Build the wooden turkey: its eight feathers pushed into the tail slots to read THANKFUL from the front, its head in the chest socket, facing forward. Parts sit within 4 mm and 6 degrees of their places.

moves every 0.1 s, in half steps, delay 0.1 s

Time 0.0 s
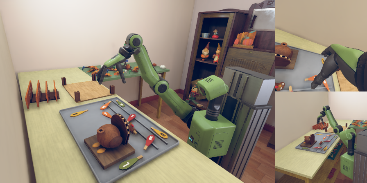C522 R474563437500600500403500475096t515488623i521606624m504606625r487607622e536573462

hold
R490498501498500504500
R474496502495500510500
R451490503492502519500
R431484505489502527500
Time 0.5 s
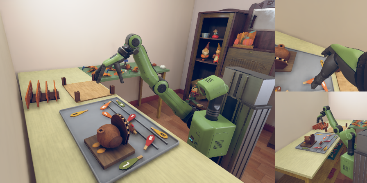C522 R468562438493600497403492476096t515488623i521606624m504606625r487607622e535573463

R421478511487504535500
R418474514484504539500
R428476513487504533500
R449480511490504525500
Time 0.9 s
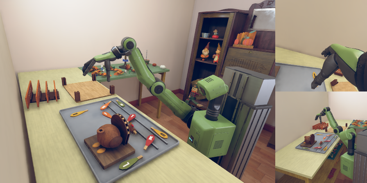C522 R451557440469594488408467481096t515488623i521606624m504606625r487607622e532577466

R473484507495502516500
R487496505497500508500
hold
R500500500500500500500
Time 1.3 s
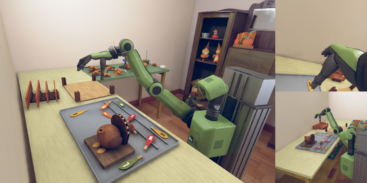C522 R447555441461591486410459483096t515488623i521606624m504606625r487607622e530579466

hold
hold
hold
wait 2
R500502498e490508497
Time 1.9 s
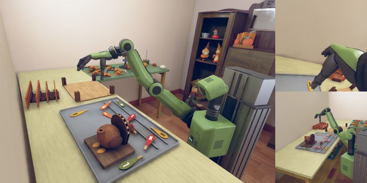C522 R447555441462591486410460483096t515488623i521606624m504606625r487607622e530578466

Re484512496
Re484512496
Re484512496
R500500500e482512496
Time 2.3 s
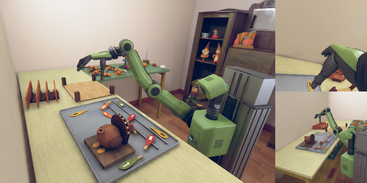C522 R447555441461591486410459483096t515488623i521606624m504606625r487607622e527581465

Re482512496
Re482512496
Re482510496
Re482510496
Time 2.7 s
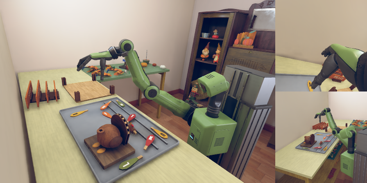C522 R447555441461591486410459483096t515488623i521606624m504606625r487607622e523583464

Re482510496
Re482510496
Re482510496
Re484508496
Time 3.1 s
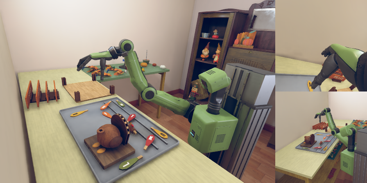C522 R447555441461591486410459483096t515488623i521606624m504606625r487607622e519585463

Re486508497
Re486506497
Re488506497
Re488506497
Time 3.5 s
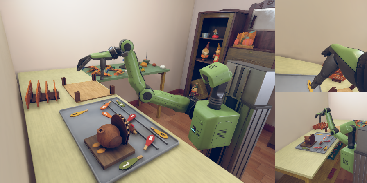C522 R447555441461591486410459483096t515488623i521606624m504606625r487607622e516587463

Re490506497
Re490504497
R500502500e492504497
Re492502497
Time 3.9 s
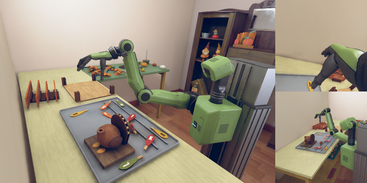C522 R447555441461591486410459483096t515488623i521606624m504606625r487607622e514588462

Re494502499
Re496502498
Re496502498
Re498500498
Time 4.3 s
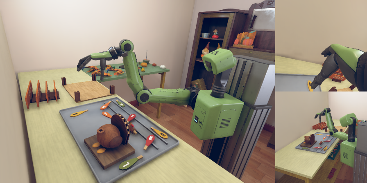C522 R447555441461591486410459483096t515488623i521606624m504606625r487607622e514588462

Re498500498
Re498500498
Re498500498
Re498500498
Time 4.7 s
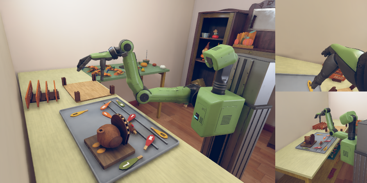C522 R447555441461591486410459483096t515488623i521606624m504606625r487607622e513588462

Re498500498
hold
hold
hold
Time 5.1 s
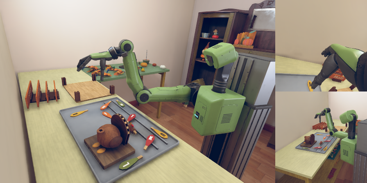C522 R447555441462591486410460483096t515488623i521606624m504606625r487607622e513588462

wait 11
R500500500
hold
hold
Re498500498
hold
hold
R500502500
hold
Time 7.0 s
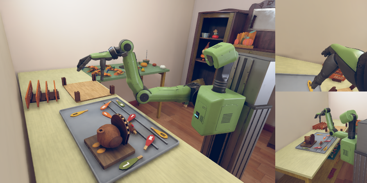C522 R447556441462591486410460483096t515488623i521606624m504606625r487607622e513588462

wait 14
E493505
E470521
E438543
E409563
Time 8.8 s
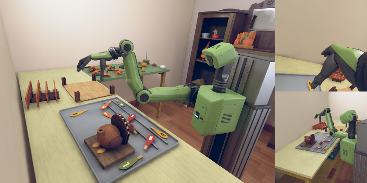C522 R447556441462591486410460483096t515488623i521606624m504606625r487607622e513589462

E397571
E407564
E436544
hold
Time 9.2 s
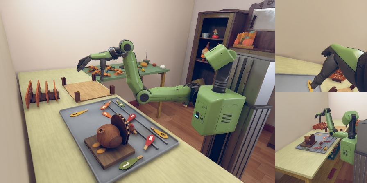C522 R447556441462591486410460483096t515488623i521606624m504606625r487607622e513589462

hold
hold
hold
hold
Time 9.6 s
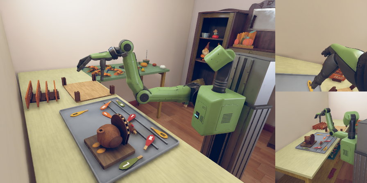C522 R447556441462591486410460483096t515488623i521606624m504606625r487607622e513589462

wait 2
R500496500
R500490500e500490500
R500480500e500480500
R500470500e500470500
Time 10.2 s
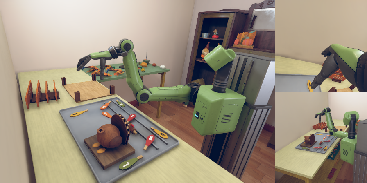C522 R447554441462591486410460483096t515488623i521606624m504606625r487607622e513586462

R502462499e500462500
R500456500e500456500
R500450500e500452500
R500452500e500454500
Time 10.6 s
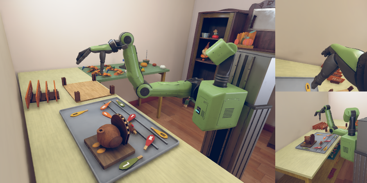C522 R447546441462591486410460483096t515488623i521606624m504606625r487607622e513580462

R500456500e500456500
R500456500e500456500
R500456500e500456500
R502460499e500460500
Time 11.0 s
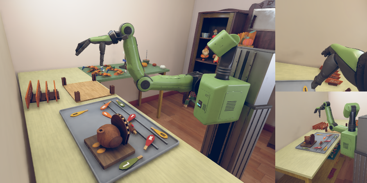C522 R447534441462591486410460483096t515488623i521606624m504606625r487607622e513567462

R500466500e500466500
R500466500e500466500
R500466500e500468500
R500468500e500468500
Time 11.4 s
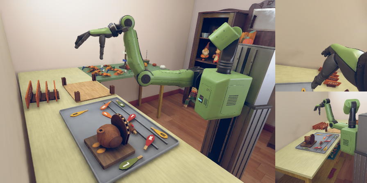C522 R447527441462591486410460483096t515488623i521606624m504606625r487607622e513560462

R500470500e497470499
R500464500e500464500
R500460500e500460500
R502460499e500460500
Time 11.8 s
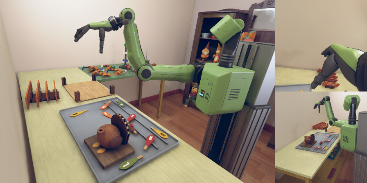C522 R447519441462591486410460483096t515488623i521606624m504606625r487607622e513552462

R500464500e500466500
R500466500e500466500
R500468500e500468500
R500470500e499470498
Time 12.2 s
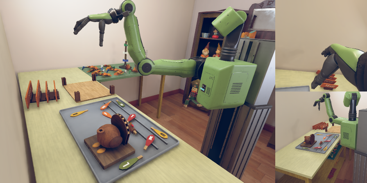C522 R447513441462591486410460483096t515488623i521606624m504606625r487607622e513546462

R500468500e500468500
R500466500e500466500
R500464500e500466500
R500466500e500466500
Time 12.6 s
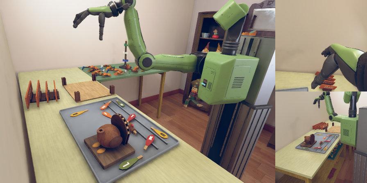C522 R447505441462591486410460483096t515488623i521606624m504606625r487607622e513537462

R500468500e500468500
R500470500e499472498
R500466500e500466500
R502464499e500464500
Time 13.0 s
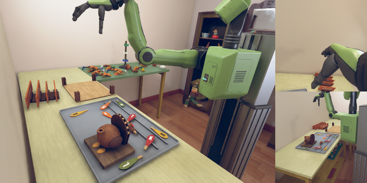C522 R447499441462591486410460483096t515488623i521606624m504606625r487607622e513532462

R502468499e499468498
R499470498e500470500
R499468498e500468500
R500472500e497472499
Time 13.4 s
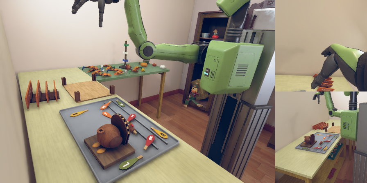C522 R447491441462591486410460483096t515488623i521606624m504606625r487607622e513524462

R502478499e497480499
R500490500e498490501
R500496500
hold
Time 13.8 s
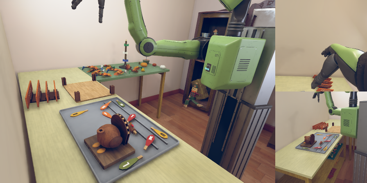C522 R447488441462591486410460483096t515488623i521606624m504606625r487607622e513521462

hold
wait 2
Ri501500500r500492501
Ri502500500m501500500r500462496
Rm502500500r502438471
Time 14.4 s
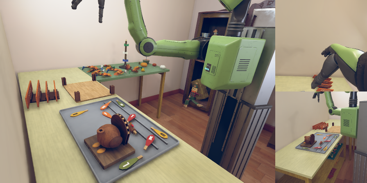C522 R447488441462591486410460483096t515488623i522605624m504606625r487591623e513521462

Ri502500500m502500500r503448450
Rr503475455
Rr501496475
Rr500500491
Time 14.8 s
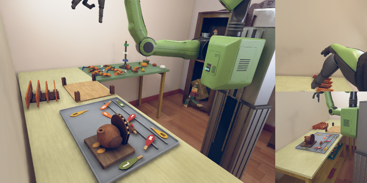C522 R447488441462591486410460483096t515488623i524605624m506606625r490539572e513521462

Rr500501496
R500508500496502497500t500508501i500489501m500492500
R503524501488508493500t500512501i500485501m500488500
R504548503476516487500t500513501i500487500m500488500
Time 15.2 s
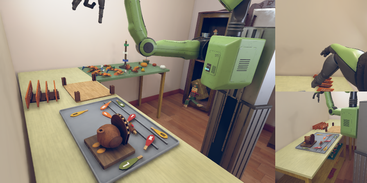C522 R447490441463592484409461487086t515495624i524595626m506599625r490540566e513523462

R505572502464524482500t500512500i500489500m500488500
R508590503457532476500t500513500i500488500m500488500
R512600501454536473500t500512500i500488500m500488500
R514606502451538472500t500512500i500494500m500488500
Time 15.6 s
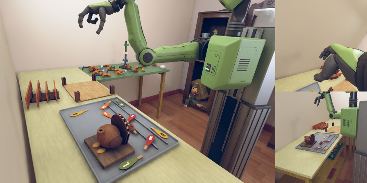C522 R450508440472589464404477517055t515511624i524579625m506583625r490540566e515538464

R514606502452540474500t500504500i500495500m500495500
R516608501454542473500t500502500m500495500
R517608498453542472500t500503500
R519606498456544472500t500506499i499497499m500496499r500500499
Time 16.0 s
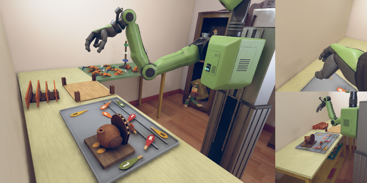C522 R453528440474579445411502545044t515516624i524575625m506576625r490540566e519553465

R521604499456544472500t500502500i500499500m500499500
R523604498457546472500t500505499i500497499m500497499
R525604497459546471500t500499500i500501500m500500501
R528602498459546471500m500501500r500500501
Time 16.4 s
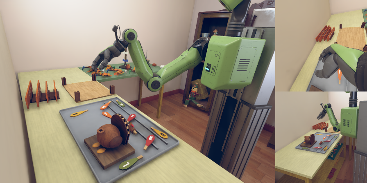C522 R458553439467562429437541566036t515522624i524572625m506573625r490540565e531574466

R530600497461548470500i500502501
R531598496463548469500
R531596496465548468500
R532592493467548469500
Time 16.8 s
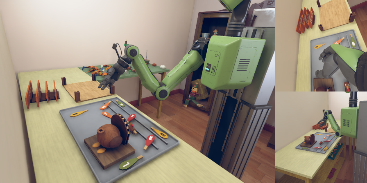C522 R464574438453551428474570566040t515519624i524574626m506575625r490540566e542586466

R532584493470546470500
R526570494477540476500
R520552495482530482500
R512532497490518489500
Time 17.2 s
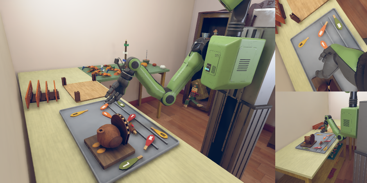C522 R469588437443548434504582556040t515519624i524574626m506575625r490540566e549591465

hold
R502502499499502498500
hold
R500500500
